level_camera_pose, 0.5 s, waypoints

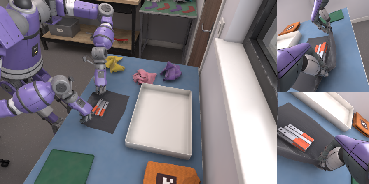R -252 710 551, -23 97 5, 94 24 -23, 0, tips 14 46 122, 22 55 126, 3 54 126, -13 47 122. L -214 716 738, -18 98 1, -28 -6 96, 0, tips 15 -38 127, 21 -52 126, 4 -50 127, -13 -47 122. Base. Camera 762, 2 69 72, 100 -3 0
R437678388477597505594524477000t500500500i500500500m500500500r500500500 L446679435482598501472494596000t500500500i500500500m500500500r500500500 B500500500

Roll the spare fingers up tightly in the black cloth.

R441677387466594508591535477000t502509496i498488495m501495497 L451678434470595504473488596000t505452475i497526487m502515492
